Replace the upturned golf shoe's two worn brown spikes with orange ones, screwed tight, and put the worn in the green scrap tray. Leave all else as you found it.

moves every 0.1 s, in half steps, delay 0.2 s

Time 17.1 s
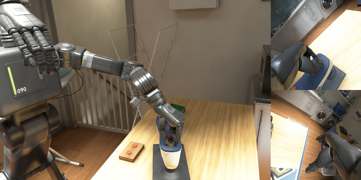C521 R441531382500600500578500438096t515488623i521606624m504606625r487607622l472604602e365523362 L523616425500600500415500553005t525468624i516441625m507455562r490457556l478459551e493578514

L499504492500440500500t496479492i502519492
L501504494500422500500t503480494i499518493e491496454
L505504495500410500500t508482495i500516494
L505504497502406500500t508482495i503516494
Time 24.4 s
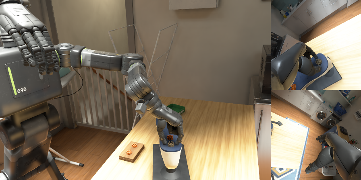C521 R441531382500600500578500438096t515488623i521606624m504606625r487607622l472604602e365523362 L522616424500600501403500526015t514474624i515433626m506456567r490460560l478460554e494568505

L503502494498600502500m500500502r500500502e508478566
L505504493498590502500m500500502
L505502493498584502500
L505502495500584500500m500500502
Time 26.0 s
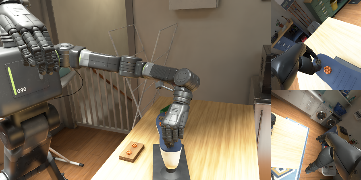C521 R441531382500600500578500438096t515488623i521606624m504606625r487607622l472604602e365523362 L522616424501600499556500583009t516470624i515437626m507457574r490460566l478461559e492568498

L509506497500464500500t500487496m500500497r500500497l501499497e521502586
L506506499500438500500m500500497r500500497e523498611
L506506501500418502500t501487496m500500497r500500497l500500498
L506506499498412502500m500500497r500500497l500500498
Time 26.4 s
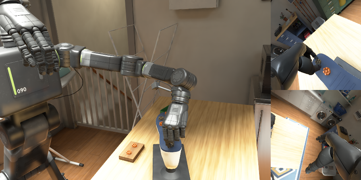C521 R441531382500600500578500438096t515488623i521606624m504606625r487607622l472604602e365523362 L522616424501600500541499591007t515469624i516437626m507457570r490460562l479460556e494569503

L506506499498416500500
L504506499500418500500t503488497m500500497r500499497l500499498
L504506499500418500500
L506506499500414500500
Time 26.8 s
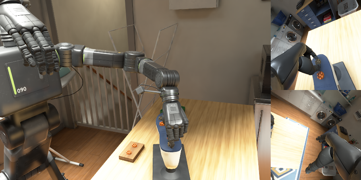C521 R441531382500600500578500438096t515488623i521606624m504606625r487607622l472604602e365523362 L522616424500600500483500599007t514469624i516437626m507456566r490460559l479460553e496568517

L504506499500408500500m500499498r500499499l500499499
L504506499502398500500
L504506499502390500500
L504506499502384500500r499499499e492496438
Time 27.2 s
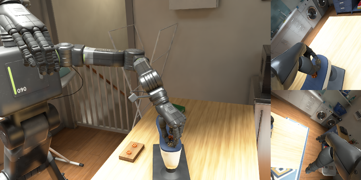C521 R441531382500600500578500438096t515488623i521606624m504606625r487607622l472604602e365523362 L522616424500600500429500570008t515469624i516437626m507456564r490459557l478459552e496565518

L504506499502382500500
L504506499502382498500
L505506497502382498500
L505506497502380500500e459502400
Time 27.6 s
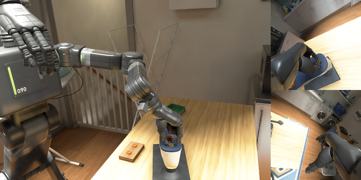C521 R441531382500600500578500438096t515488623i521606624m504606625r487607622l472604602e365523362 L522616424499600499400499499008t516469624i516437626m507455563r490458556l478458551e494566504

L505506495502390500500t501492498i501508498
L505506493504416501500t500498500i500501500
L505506493502452500500t501500500i500499500
L505506495502494502500t501501500i500498500
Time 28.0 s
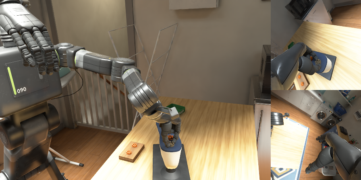C521 R441531382500600500578500438096t515488623i521606624m504606625r487607622l472604602e365523362 L522616424501600499430500428009t515470625i516438626m507455563r490458556l478458551e485567481

L505506497500534502500t501502500i500498500
L504504499500568500500t501503500i500498500e558500594
L504504501500592500500t500503500i500496500
L504504499502608500500m500500501r500500501
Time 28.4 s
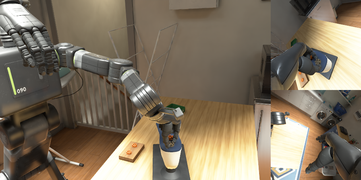C521 R441531382500600500578500438096t515488623i521606624m504606625r487607622l472604602e365523362 L522616424500600500428500431012t515472625i516435626m507455563r490458556l478458551e483567478

L504504499500614502500m500501505r500502503l500502504e550488630
L503504496500616502500i500500499m500500506r501503503
L503504496500616502500m500501505r500502503l501501504
L503504496500616502500r500500502e519488608
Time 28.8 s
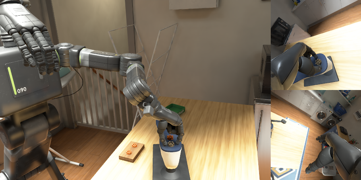C521 R441531382500600500578500438096t515488623i521606624m504606625r487607622l472604602e365523362 L522616424500600500400500499016t516474625i516431626m507456566r490459558l478460554e493567498

L503502496498614502500
L505502497498604500500r500499501e508478574
L505502495498592500500r500499501
L507502495498584502500m500500501r500500501
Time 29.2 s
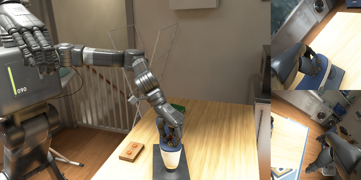C521 R441531382500600500578500438096t515488623i521606624m504606625r487607622l472604602e365523362 L522616425500600501430499571015t516474625i516432625m507457570r490460561l479460556e496565516

L507502495498582502500r500500501
L507502495500582502500r500500501l500500501
L507502495500586500500m499500502r500500502
L509502493500590500500r500500502l500500501
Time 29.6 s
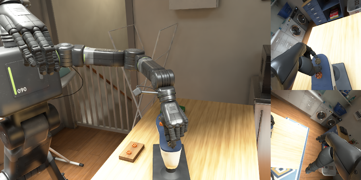C521 R441531382500600500578500438096t515488623i521606624m504606625r487607622l472604602e365523362 L522616425500600500482500598015t516475625i516432625m507457570r490460562l479460556e496565519

L509504493500586500500t499495500i499502501m499499503r500500503l500501502
L509504491498572500500t499494500i499503501
L509506491498554500500t500494500i500505500r500500502
L509506493500528498500i501507500
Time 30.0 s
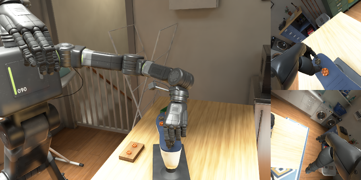C521 R441531382500600500578500438096t515488623i521606624m504606625r487607622l472604602e365523362 L522616424500600500541500591013t515472625i515432626m506457573r490460565l478461558e495569507

Lt500499499i501507499
L511506496t499496499i500502499
Lt500491498i501506498r500500499
Lt500486497i501511497m500500497r500500497l501499498
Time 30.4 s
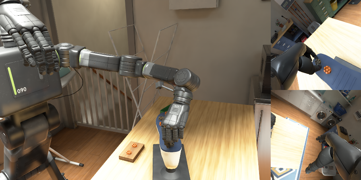C521 R441531382500600500578500438096t515488623i521606624m504606625r487607622l472604602e365523362 L522616424500600499556500583010t516471625i516437626m506456574r490460566l478461559e492568498

L511506494500488500500t501484496i502514496
L509506495500472500500m500500497r500500497l501499497
L507506497502448500500m500500497r500500497
L506506499502424500500m500500497r500500497l500500498
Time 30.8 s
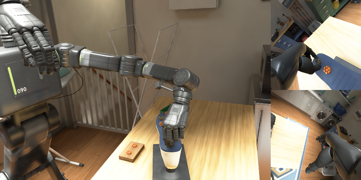C521 R441531382500600500578500438096t515488623i521606624m504606625r487607622l472604602e365523362 L522616424501600500552500586008t515469625i516437626m506456571r490460563l479460557e493568499

L506506499500414500500m500500497r500500497l500500498
L506506499498414500500e514474589
L507506497498416500500m500500497r500499497l500499498
L509506497498418500500e504482549
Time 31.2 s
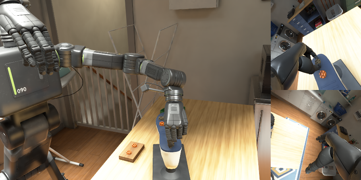C521 R441531382500600500578500438096t515488623i521606624m504606625r487607622l472604602e365523362 L522616424500600501503499600007t515468625i516437626m506456568r490460560l479460554e495569513

L508506499500416500500t501487496m500500497l500499498
L508506499500412500500t502487496m500500497r499499498l500499498
L508506499500402500500
L508506499502392500500
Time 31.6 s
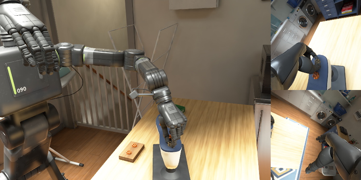C521 R441531382500600500578500438096t515488623i521606624m504606625r487607622l472604602e365523362 L521616424500600500448500585007t515468625i516437626m506456564r490459557l478459552e496566519

L508506499502386500500m500499500r500498499e495494444
L508506501502382500500
L506506501502380498500
L506506501502382500500
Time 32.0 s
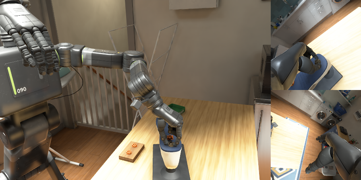C521 R441531382500600500578500438096t515488623i521606624m504606625r487607622l472604602e365523362 L522616424499600499404500527007t517468625i516437626m506455563r490457556l478458551e495566510

L506506499502382500500e463502403
L506506499504384503500t500489497i501511497
L505506497504406503500t500495499i500504499
L505506495502436500500t500499500i500499500
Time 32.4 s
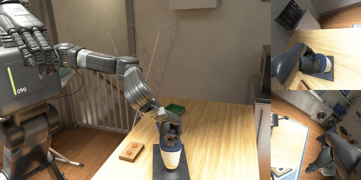C521 R441531382500600500578500438096t515488623i521606624m504606625r487607622l472604602e365523362 L522616424500600499415500447008t517469625i516438626m506455563r490457556l478458551e489568489

L505506495502480500500t500501500i500498500
L505506497502518500500t500501500i500498500
L504506499500556502500t500502500i500498500e553498586
L504504499500584502500t500505500i500495500m500500501r500501501l500500501
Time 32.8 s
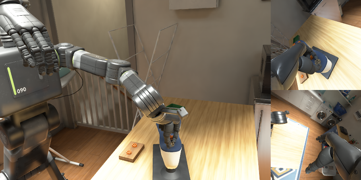C521 R441531382500600500578500438096t515488623i521606624m504606625r487607622l472604602e365523362 L522616424501600500438500422011t517470625i516435626m506455563r490457556l478458551e480567475

L504504501502602502500t498505499i499497500m500501505r500502504l501502503
L502504498500612500500i499499500m500502507l500501503
L502504498500618500500t498500499m500502508r500501506l501502505e544488629
L501504496500618502500t499499500m500500505l500501503
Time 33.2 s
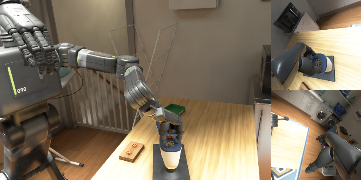C521 R441531382500600500578500438096t515488623i521606624m504606625r487607622l472604602e365523362 L523616424500600501405500470017t517475625i516431626m506456566r490458558l478459553e489567490

L501502496500620502500m500500502r500500502
L503504496500618502500m500500502r500500502l500500502e515486606
L503504496498608502500m500500502r500500502
L503502494498594502500i500501499r500500502e507480560
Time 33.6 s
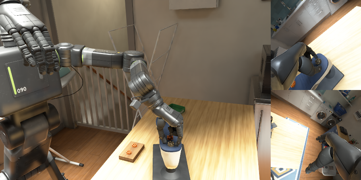C521 R441531382500600500578500438096t515488623i521606624m504606625r487607622l472604602e365523362 L522616425500600501413500550016t515475624i515432626m506457572r490459563l478461557e496566511

L505502495498588502500r500500502l501500501
L507502495500586502500l501500501
L507502495500582502500r500501501
L505502495498582500500
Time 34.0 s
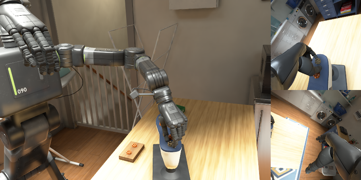C521 R441531382500600500578500438096t515488623i521606624m504606625r487607622l472604602e365523362 L522616425500600501463499593015t515475624i515432625m506457574r490459565l479461559e497564520

L507502495498588500500i500500501
L507502493500592500500t500498500i500499501
L509504491500580500500t500495500i500504500
L511504492498562498500t500495500i500506500
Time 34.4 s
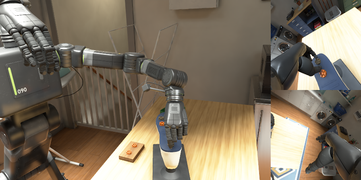C521 R441531382500600500578500438096t515488623i521606624m504606625r487607622l472604602e365523362 L522616425500600500522500598015t515475625i515432625m506457574r490460566l479461559e496568513

L511504494500536498500t500495500i500506500
L509504495500514500500t499500500i500505500
Lt499496499i500504499
L511506496t500491497i501509497m500500498r500499498l500500499
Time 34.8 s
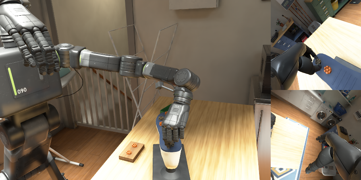C521 R441531382500600500578500438096t515488623i521606624m504606625r487607622l472604602e365523362 L522616424500600500556500583009t516471625i515436626m506457574r490460566l479461559e493568498

Lt501486496i502513496m500500497r500500497l500500497
Li502513496m500500497r500500497
L509504495502494500500t500494499i501507498m500500497r500500497l501500497
L509506495502480500500t500496499i501505499m500500497r500500497
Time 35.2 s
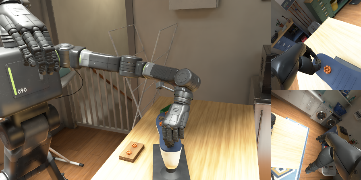C521 R441531382500600500578500438096t515488623i521606624m504606625r487607622l472604602e365523362 L522616424500600499556501583007t516469624i515437626m506457572r490460564l479461557e492568498

L507506497500460500500m500500497r500500497l500499498
L506506499500432500500t500494498m500500497r500499498
L506506501500416500500t501492498i501507498m500500497r500499498l500499498
L506506499500414500500t502491498i501509497m500500497r500499498l500499498e512482599
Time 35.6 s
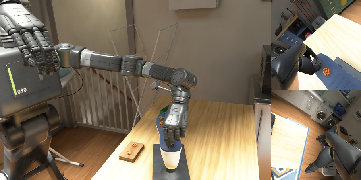C521 R441531382500600500578500438096t515488623i521606624m504606625r487607622l472604602e365523362 L522616424500600500539500592008t515470624i516437626m506456568r490460560l479460554e494569503

L504506499500416500500t502491497i501511496m500500497r500499498
L504506499500418500500t502490497i501512496m500499498r500499498l500499498
L504506499498416500500t502489497i502513496m500499498
L504504499500414500500r499499498
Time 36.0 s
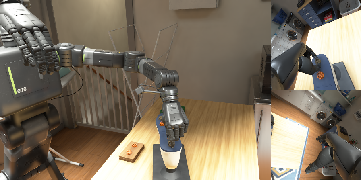C521 R441531382500600500578500438096t515488623i521606624m504606625r487607622l472604602e365523362 L522616424500600501480499598007t515468624i515437625m506456564r490458558l478459552e496567517

L504504499500408500500
L505506497502396500500
L505506497502388500500
L505506497502384498500
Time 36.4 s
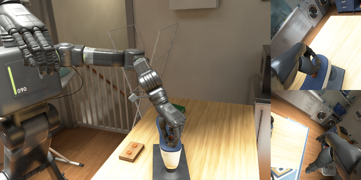C521 R441531382500600500578500438096t515488623i521606624m504606625r487607622l472604602e365523362 L522616424499600500427500568007t515468624i516437625m506455563r490458556l478458551e496565518

L507506497502382498500e483500418
L507506497502380500500
L505504497502380500500
L505506497502380500500
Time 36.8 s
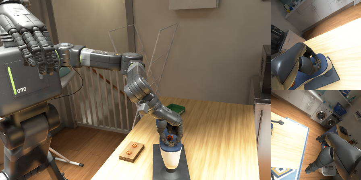C521 R441531382500600500578500438096t515488623i521606624m504606625r487607622l472604602e365523362 L522616424500600499400500494008t515469624i516438625m507455563r490458556l478458551e494567503

L505506495504396501500t501494499i500505499e455494412
L505506493504422501500t501500500i500499500
L507506493502460500500t501501500
L505506495502500500500t501501500i500499500
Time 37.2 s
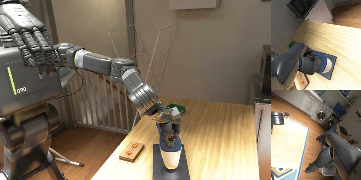C521 R441531382500600500578500438096t515488623i521606624m504606625r487607622l472604602e365523362 L522616424500600499431500427009t514470624i516438625m507455563r490458556l478458551e484568480

L505504497500542500500t501502500i500498500
L504504499500574502500t501503500i500498500
L504502501500596502500i500498500e564494620
L504502499500608500500i500499500m500500502r500501501l500501501
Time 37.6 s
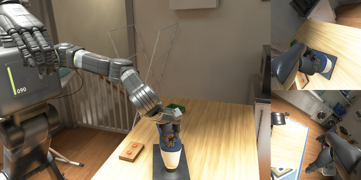C521 R441531382500600500578500438096t515488623i521606624m504606625r487607622l472604602e365523362 L522616424501600500426500433012t515472624i516435625m507455563r490458556l478458551e483567478

L502502498500614500500i500499500m500501505r500502503
L501504496502616502500m500502507r500502506l501502505e535488621
L503504496500620502500i499499500m500501507l500501504
L503502496500620502500m500501504l500501503
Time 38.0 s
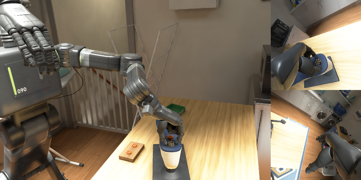C521 R441531382500600500578500438096t515488623i521606624m504606625r487607622l472604602e365523362 L522616424501600500400501502014t515474624i516433625m507456566r490459558l478459552e493567499

L503502496498612502500m500500502r500500502l500500502e512486591
L505502495498600500500m500500502r500500502
L507502495498590500500r500500502l501500502e505484547
L505502495498584502500m500499502r500500502
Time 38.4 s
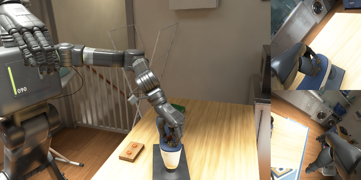C521 R441531382500600500578500438096t515488623i521606624m504606625r487607622l472604602e365523362 L522616425500600501432499574014t515474624i515432625m507458572r490460563l478460556e496566516

L507502495500582502500r500500502l500500502
L507502495500582502500l500500501
L507502495500586500500l500500501
L507502493500592500500
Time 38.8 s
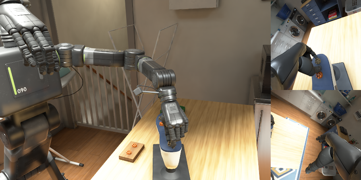C521 R441531382500600500578500438096t515488623i521606624m504606625r487607622l472604602e365523362 L522616425500600501485499599015t515474624i515432625m507457574r490460565l478460559e496566519

L507504493498586500500t500495500i500505500
L509504491498570500500
L511506494500546498500t500495500i500505500
L511504494500524498500t500500499i500502500
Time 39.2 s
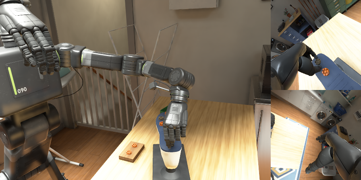C521 R441531382500600500578500438096t515488623i521606624m504606625r487607622l472604602e365523362 L522616424500600500543500590012t515472624i515434626m507457574r490460566l478460559e494569506

Lt500495498i501506498
Lt501490497i502510497m500500497r500500497l501500498
Lt501487497i502513496
L509504495502498500500m500500497r500500497l501499497
